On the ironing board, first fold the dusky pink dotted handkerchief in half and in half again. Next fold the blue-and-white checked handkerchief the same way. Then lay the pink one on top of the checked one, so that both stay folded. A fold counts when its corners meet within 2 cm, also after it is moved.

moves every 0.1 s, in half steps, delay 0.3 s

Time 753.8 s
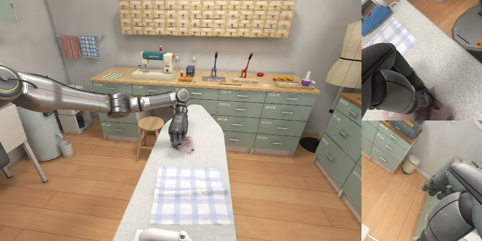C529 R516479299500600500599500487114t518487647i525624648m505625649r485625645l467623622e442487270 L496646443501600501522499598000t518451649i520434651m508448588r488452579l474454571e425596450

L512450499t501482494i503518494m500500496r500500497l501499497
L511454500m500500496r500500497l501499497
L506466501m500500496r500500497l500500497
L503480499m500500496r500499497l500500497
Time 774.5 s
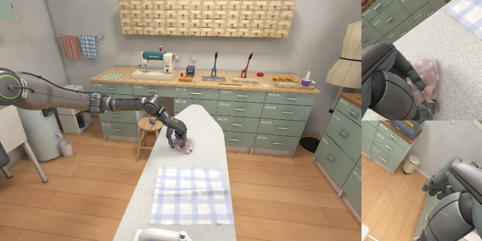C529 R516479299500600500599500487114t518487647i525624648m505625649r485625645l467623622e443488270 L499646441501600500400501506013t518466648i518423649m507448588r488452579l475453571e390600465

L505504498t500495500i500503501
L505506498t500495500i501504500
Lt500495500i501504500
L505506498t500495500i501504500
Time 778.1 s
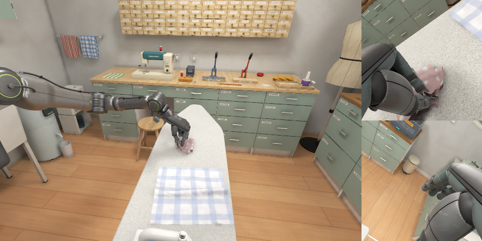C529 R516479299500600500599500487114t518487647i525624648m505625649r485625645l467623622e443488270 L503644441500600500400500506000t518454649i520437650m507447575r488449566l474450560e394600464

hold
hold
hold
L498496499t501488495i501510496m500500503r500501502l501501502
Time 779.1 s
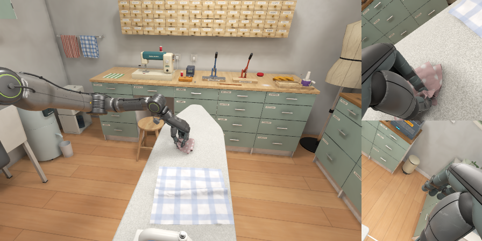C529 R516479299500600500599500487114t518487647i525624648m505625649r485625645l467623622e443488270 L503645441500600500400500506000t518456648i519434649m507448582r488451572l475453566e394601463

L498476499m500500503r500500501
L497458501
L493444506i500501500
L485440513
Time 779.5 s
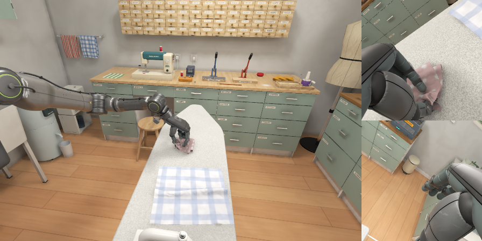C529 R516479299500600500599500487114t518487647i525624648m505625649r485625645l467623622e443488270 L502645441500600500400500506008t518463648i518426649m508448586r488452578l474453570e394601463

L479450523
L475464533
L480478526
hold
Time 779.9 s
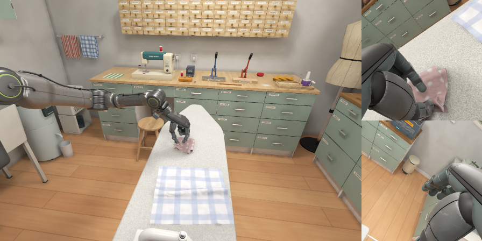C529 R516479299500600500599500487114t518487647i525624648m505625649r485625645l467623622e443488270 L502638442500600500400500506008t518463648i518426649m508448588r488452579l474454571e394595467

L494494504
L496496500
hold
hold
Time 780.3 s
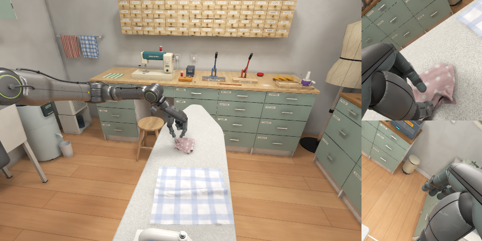C529 R516479299500600500599500487114t518487647i525624648m505625649r485625645l467623622e443488270 L499634446500600500400500506008t518463648i518426649m508448588r488452579l474454571e391588471

hold
hold
hold
L496498498
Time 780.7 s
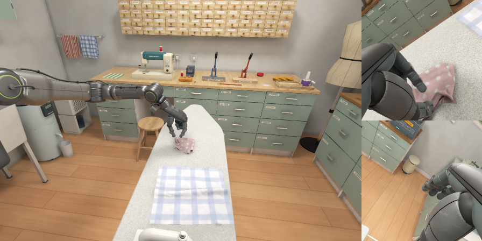C529 R516479299500600500599500487114t518487647i525624648m505625649r485625645l467623622e443488270 L499634446500600500400500506008t518463648i518426649m508448588r488452579l474454571e390587471

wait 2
L493504486501504494500t500504500i500495500
L489512471499506487500t500508500i500492500
L486520463499508482500t500509500i499490500
L485524465497506477500
L486528476498504475500
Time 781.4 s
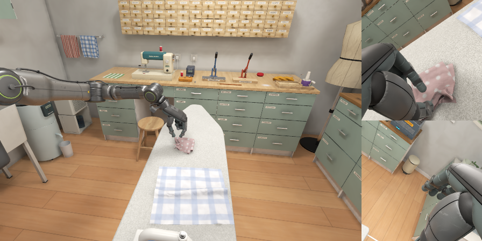C529 R516479299500600500599500487114t518487647i525624648m505625649r485625645l467623622e443488270 L499634446500600500400500506009t518464648i518425649m508448588r488452579l474454571e390587471

L489530486497502472500
L497528492497502477500
L506524496498502484500
L517516497499500493500
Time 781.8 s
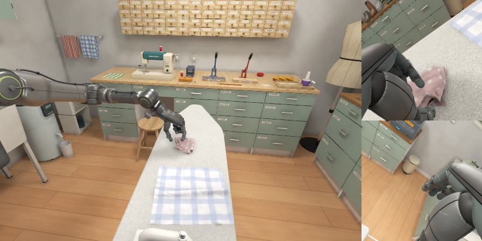C529 R516479299500600500599500487114t518487647i525624648m505625649r485625645l467623622e443488270 L497638441511599499401511509023t518472648i518416649m508448588r488452579l474454571e384591471

L523510497500500500500
L528504497501500507500
L526502496500500509500
L528500497502500510500
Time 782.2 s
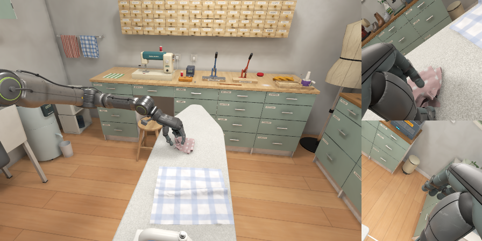C529 R516479299500600500599500487114t518487647i525624648m505625649r485625645l467623622e443488270 L499642440521598498403521510023t518472648i518416649m508448588r488452579l474454571e380596470

L526502496502500510500
L526506496502500514500
L524508495503500519500
L517512497503500523500
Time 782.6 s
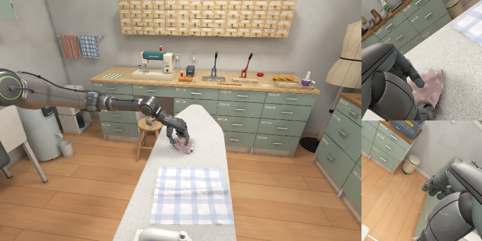C529 R516479299500600500599500487114t518487647i525624648m505625649r485625645l467623622e443488270 L503643440517598498402517510023t518472648i518416649m508448588r488452579l474454571e386599467

L511514496504500526500
L505510498504500521500
hold
hold
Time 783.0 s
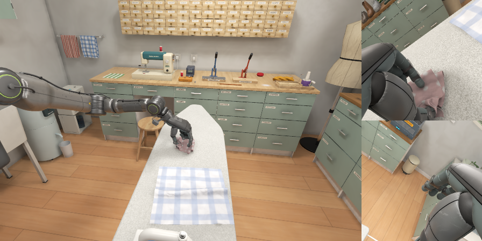C529 R516479299500600500599500487114t518487647i525624648m505625649r485625645l467623622e443488270 L507645440508600499401508510023t518472648i518416649m508448588r488452579l474454571e393602463

hold
hold
L498502499499498497500t500502501i500498501
L501504498500498496500t501507501i501493501
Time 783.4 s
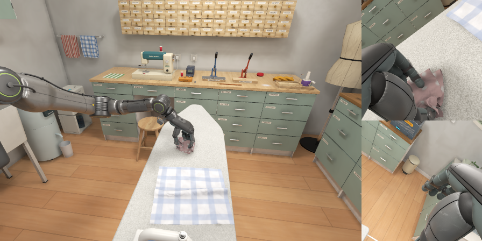C529 R516479299500600500599500487114t518487647i525624648m505625649r485625645l467623622e443488270 L507646440499600500401499510023t518473648i518416649m508448588r488452579l474454571e399603460

L505504498t501511500i501488501
L507504499499498497500t501513499i501485500
L509504500t501511499i500488499
L509502500500498500500t500507500i499490500
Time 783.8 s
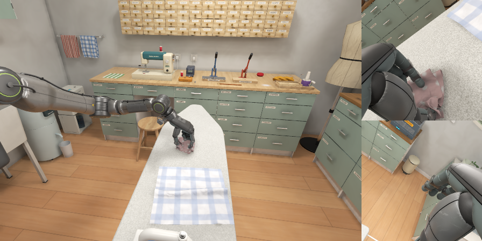C529 R516479299500600500599500487114t518487647i525624648m505625649r485625645l467623622e443488270 L508646440500600500400500510028t518476648i518414649m508448588r488452579l474454571e399604460

L507502499t500501500i499493500
Lt500497500i500498500
Lt500490500i500507500m500500499r500500499l500500499
Lt500485499i500512499m500500496r500500496l501500497
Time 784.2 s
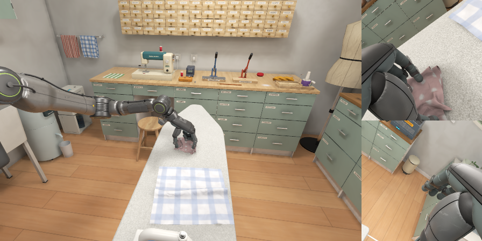C529 R516479299500600500599500487114t518487647i525624648m505625649r485625645l467623622e443488270 L509646440501600499400501509046t518489648i518402649m508448588r488452579l474454571e400604459

Lt501484499i501515499
Lt500489499m500500496r500500496l501499497
Lm500500496r500500497l501499497
Li500503500m500500496r500500497l501499497
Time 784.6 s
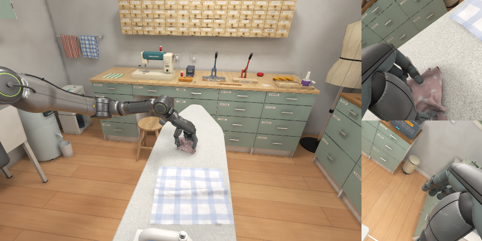C529 R516479299500600500599500487114t518487647i525624648m505625649r485625645l467623622e443488270 L510646440501600500400501509031t518477647i518409648m508448585r488452576l475454569e400605459

Lt500501501i500501501m500500496r500500497l500500497
Li500500501r499499498l500499498
L498498499500500500500m500500501r499498500l500499500
L498498499t500499500i500502500m500500503r500499502l500500502
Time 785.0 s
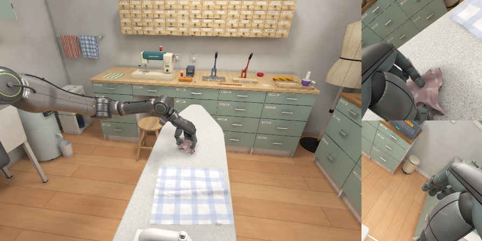C529 R516479299500600500599500487114t518487647i525624648m505625649r485625645l467623622e443488270 L510646440501600500400501509021t518470647i519416648m508448580r489452572l475453565e400605459

Lm500500503
Lm500500502r500500502l500501502
Lt500499500
L496496498i500502500m500500501
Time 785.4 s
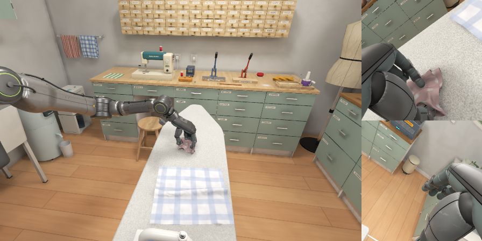C529 R516479299500600500599500487114t518487647i525624648m505625649r485625645l467623622e443488270 L510646440501600500400501509021t518471648i519416649m508448581r488451572l474452565e400605459

Lt500499500
Lt500499500
hold
Lt500499500
L496500498t500503500i500498500m500500502r500501501l501500501
L496502500t499510500i499491500m500500503r500500502l501500502
Lt499515500i499487500m500501504r500501504l501501503
Lt500512500i500487500m500500503r500500502l500501503
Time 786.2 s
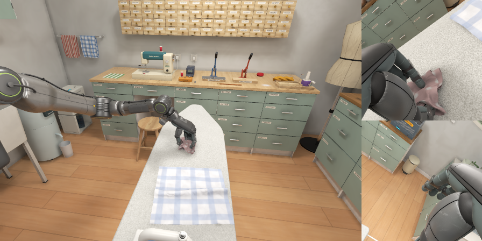C529 R516479299500600500599500487114t518487647i525624648m505625649r485625645l467623622e443488270 L510646440501600500400501509019t518469648i519417649m508448583r488451574l474453567e400604459

Li500489500m500500503r500500502l500500502
Li500492500r500500502
hold
hold
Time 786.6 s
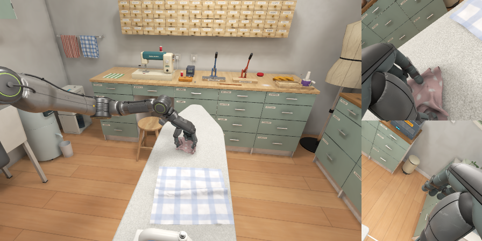C529 R516479299500600500599500487114t518487647i525624648m505625649r485625645l467623622e443488270 L510646440501600500400501509039t518484648i518406649m508449587r488452577l475454570e400604459

Lt500501501
Li499499501
L496498498
L496494498500498500500t501500500
L496480498t501494499i501505499m500500498r500500499l500500499
L497462501t501489499i502511499m500500496r500500496l500500497
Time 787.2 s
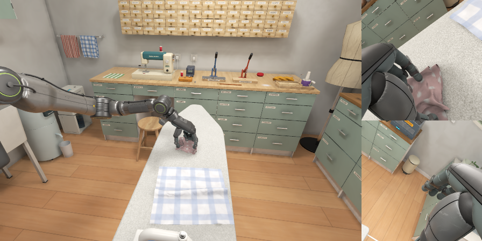C529 R516479299500600500599500487114t518487647i525624648m505625649r485625645l467623622e443488270 L510646440501600500400501509042t518484648i518400649m508449589r488452579l475453571e400604459

L491446505t500486498i501514498l501500497
L481440509t499506500i499497500m500500502r500500501l501500501
L469450517i499492501l500500502
L459462523501502503500l500500502
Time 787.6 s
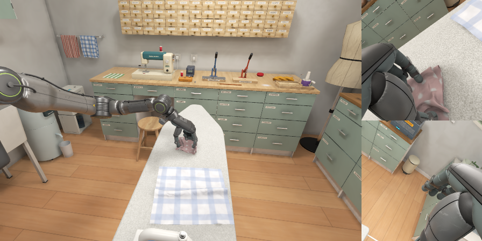C529 R516479299500600500599500487114t518487647i525624648m505625649r485625645l467623622e443488270 L510645440501600500400501508034t519479648i518406649m508448587r488452577l474453569e400603460

L455472528l500500501
L457480527
L470486519
hold
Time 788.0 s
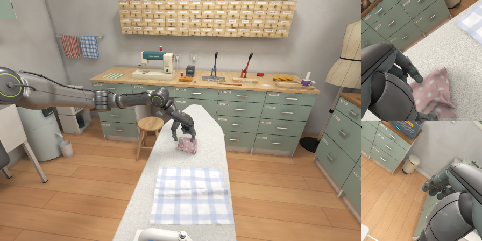C529 R516479299500600500599500487114t518487647i525624648m505625649r485625645l467623622e443488270 L506637442501600500400501508040t518484648i518404649m508449588r488452578l475453570e398596465

hold
hold
hold
hold
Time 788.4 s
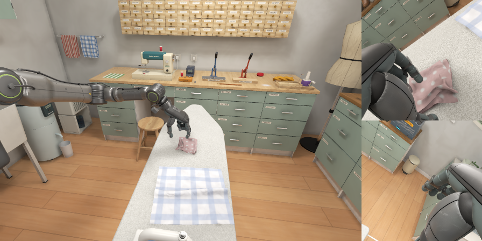C529 R516479299500600500599500487114t518487647i525624648m505625649r485625645l467623622e443488270 L501634446500600500400500509041t518485648i518404649m508448588r488452578l475453571e393589470

L507504488499488502500
L519510478500474504500
L532518466499462506500
L539520461501456507500
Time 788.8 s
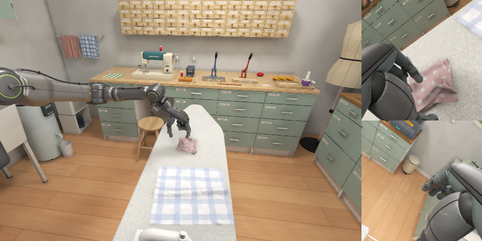C529 R516479299500600500599500487114t518487647i525624648m505625649r485625645l467623622e443488270 L501635446500600500400500509041t518485648i518404649m508448588r488452578l475453571e392589470

L540520459501454507500
L537520462501458507500
L526520470500468504500
L515522480
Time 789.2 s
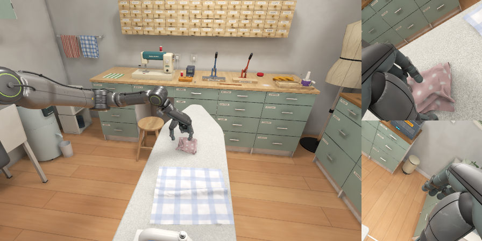C529 R516479299500600500599500487114t518487647i525624648m505625649r485625645l467623622e443488270 L505637442497600499400497493041t518485648i518404649m508448589r488452578l475453571e399597464

L506522492501490498500
L500524496
L498524499
L496526498502502496500
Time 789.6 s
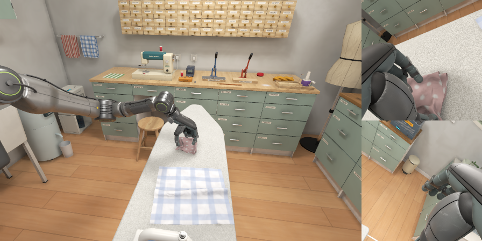C529 R516479299500600500599500487114t518487647i525624648m505625649r485625645l467623622e443488270 L510641437494600498404494474041t518485648i518404649m508448589r488452578l475453571e407606454

L495520502503514493500
L493514506502526490500
L491508511502538490500
L494508515501542492500
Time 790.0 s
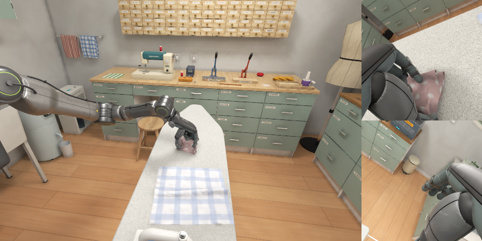C529 R516479299500600500599500487114t518487647i525624648m505625649r485625645l467623622e443488270 L510645437495600498404495472041t518485648i518404649m508448589r488452578l475453571e406610452

L495506511501532494500
hold
Li501499500
L497502503
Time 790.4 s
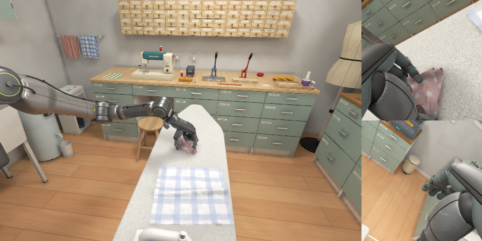C529 R516479299500600500599500487114t518487647i525624648m505625649r485625645l467623622e443488270 L510646439501600501401501488041t518485648i517404649m508448589r488452578l475453571e401608456

L497488503500502500500t496500501
L495470502
L489452504500502500500t496500500
L482440505500504500500t499500500
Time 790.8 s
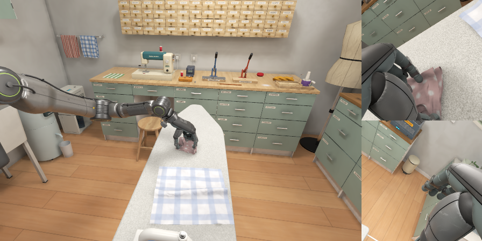C529 R516479299500600500599500487114t518487647i525624648m505625649r485625645l467623622e442488270 L510646439502600500400502496042t521486648i518403649m508448589r488452578l475453571e401607457

L469446510499506502500t501500500
L459456519499510502500
L453466523499510502500
L455474524499510502500
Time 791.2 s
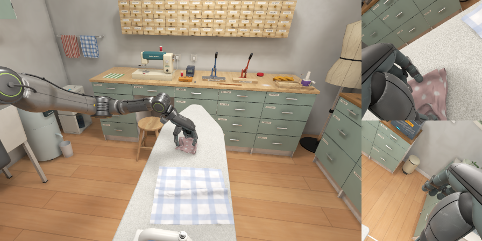C529 R516479300500600500599500487114t518487647i525624648m505625649r485625645l467623622e442488270 L509641440501600500400501497042t516485648i518403649m508448589r488452578l475453571e400603460

L467482516
L479490508
hold
hold
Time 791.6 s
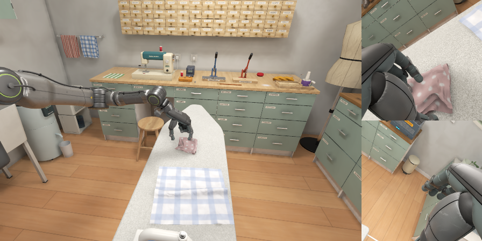C529 R516479299500600500599500487114t518487647i525624648m505625649r485625645l467623622e443488270 L503635443501600500400501502042t517486648i518403649m508448589r488452578l475453571e395593467

hold
hold
L492498494506506492500t500499500i499502500
L485498489511512481500t500495500i499505500
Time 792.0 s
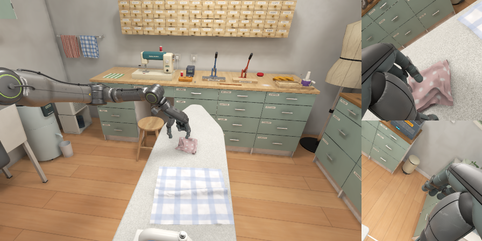C529 R516479299500600500599500487114t518487647i525624648m505625649r485625645l467623622e443488270 L501635444500600500400500503042t517486648i518403649m508448589r488452578l475453571e392590469

L479498482517518471500t500492500i500508500
L477498479520520465500t500490500
L475500478519522462500t500496500i500505500
L476502476520522461500t500496500i500505500
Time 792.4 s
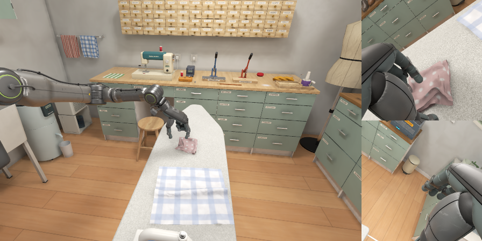C529 R516479299500600500599500487114t518487647i525624648m505625649r485625645l467623622e443488270 L500635444503600502400503505040t518484648i517405649m508448589r488452578l475453571e391590470

L476502476520522461500t500498499
L474502475520522461500t501492499i501507499m500500498r500500498l500500498
L473504477521522461500t501500500i500501500m500499500r500500501l501500500
L473504477521522461500t500496499i500504499m500500499r499500500
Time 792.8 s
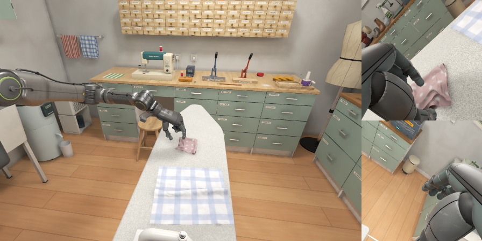C529 R516479299500600500599500487114t518487647i525624648m505625649r485625645l467623622e443488270 L498635442523597511404521518028t517476648i518413649m508448588r488452578l475453571e381590472

L475504478521522461500t500502500i500498500m500500501r500500501l500500501
L474504480520522461500i500498500
L474504480520524461500
L476504481519522462500
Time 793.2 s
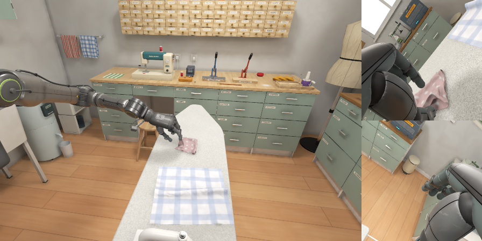C529 R516479299500600500599500487114t518487647i525624648m505625649r485625645l467623622e443488270 L495635438544588518413537532022t518472648i518417649m508448588r488452578l475453570e371593472

L478504481520520465500
L479506484517518471500
L483504488512514479500
hold
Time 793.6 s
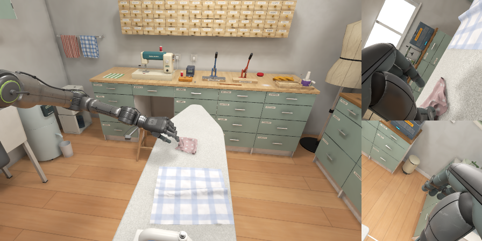C529 R516479299500600500599500487114t518487647i525624648m505625649r485625645l467623622e443488270 L493635436563575520427550546023t518473648i518415649m508448588r488452578l474453571e361599469

hold
L496496498501500498500
hold
hold
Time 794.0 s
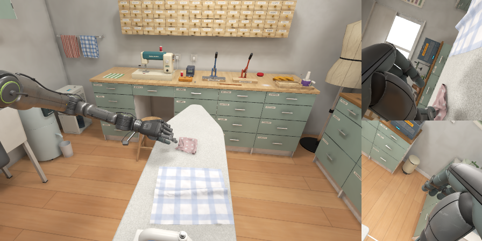C529 R516479299500600500599500487114t518487647i525624648m505625649r485625645l467623622e443488270 L491636434574564520438555556024t518473648i518415649m508448588r488452578l474453571e356603466

hold
L496498494502506505500
L497498488502510510500
L497496483505516513500
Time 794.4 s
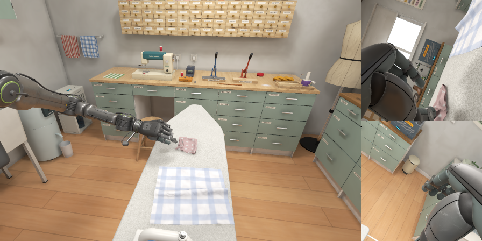C529 R516479299500600500599500487114t518487647i525624648m505625649r485625645l467623622e443488270 L491636433575563520438555556024t518473648i518415649m508448588r488452578l474453571e356603466

L496496481504516515500
L496494481504518515500
L494494480503518517500
L494494478505520518500
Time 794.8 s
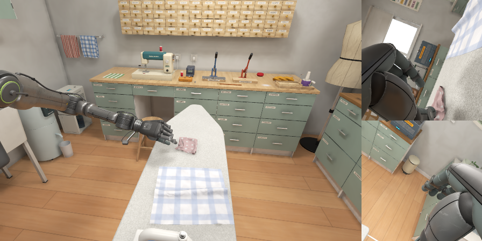C529 R516479299500600500599500487114t518487647i525624648m505625649r485625645l467623622e443488270 L491636432573566518438552559024t518473648i518415649m508448588r488452578l474453571e357602467

L493494475506522520500
L493494471506524522500
L493494466507528525500
L494496460507532529500
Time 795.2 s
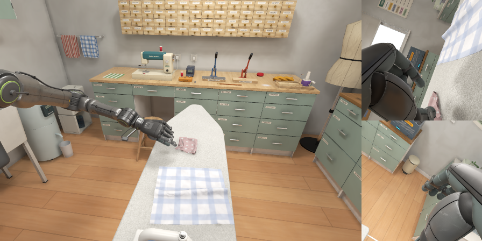C529 R516479299500600500599500487114t518487647i525624648m505625649r485625645l467623622e443488270 L491636429568572513440545566024t518473648i518415649m508448588r488452578l474453571e361597470

L495496456508536532500
L494494454507538534500
L494494454507538534500
L494494454507538534500
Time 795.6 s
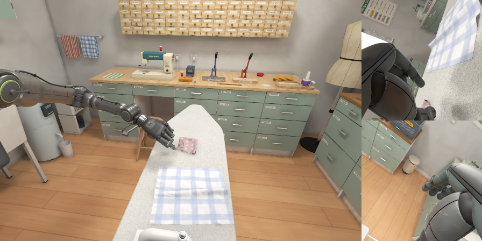C529 R516479299500600500599500487114t518487647i525624648m505625649r485625645l467623622e443488270 L490637425560579507445535575024t518473648i518415649m508448588r488452578l474453571e366593472

L496496455509538535500
L496496455510536533500
L498496455510536533500
L498498455510536533500
